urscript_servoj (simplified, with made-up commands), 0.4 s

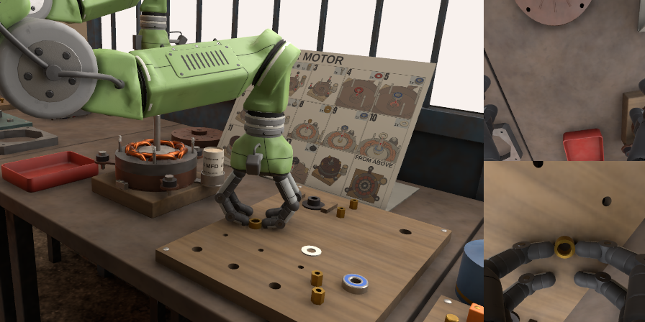R joints -2 -21 50 68 41 -119 -94, 441 -184 -3, 0 0 -100, -72 69 0, 19, tips 18 -17 130, 18 18 130, -18 18 130, -18 -18 130. L joints 15 -22 81 47 129 136 -149, 472 300 124, 0 0 -100, 11 -99 0, 126, tips 19 87 139, 18 -86 139, -18 -86 139, -18 86 139. Torso joints 726. Base. Camera 40 -710 307, 54 78 -30, 83 -55 6
right: servoj([-0.0373, -0.3678, 0.8721, 1.1873, 0.7077, -2.0822, -1.6324])
right: rq_move(217)
right: set_thumb([0.018, -0.017, 0.130])
right: set_index([0.018, 0.018, 0.130])
right: set_middle([-0.018, 0.018, 0.130])
right: set_ring([-0.018, -0.018, 0.130])
left: servoj([0.2558, -0.3760, 1.4114, 0.8245, 2.2555, 2.3652, -2.5993])
left: rq_move(0)
left: set_thumb([0.019, 0.087, 0.139])
left: set_index([0.018, -0.086, 0.139])
left: set_middle([-0.018, -0.086, 0.139])
left: set_ring([-0.018, 0.086, 0.139])
set_torso([0.726])
set_base([0.000, 0.000, 0.0000])

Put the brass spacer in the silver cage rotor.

right: servoj([-0.0357, -0.3678, 0.8719, 1.1865, 0.7081, -2.0826, -1.6329])
right: rq_move(213)
right: set_thumb([0.019, -0.019, 0.130])
right: set_middle([-0.018, 0.011, 0.130])
right: set_ring([-0.018, -0.011, 0.130])
left: set_thumb([0.019, 0.087, 0.138])
left: set_middle([-0.018, -0.086, 0.140])
set_base([0.000, 0.000, 0.0001])
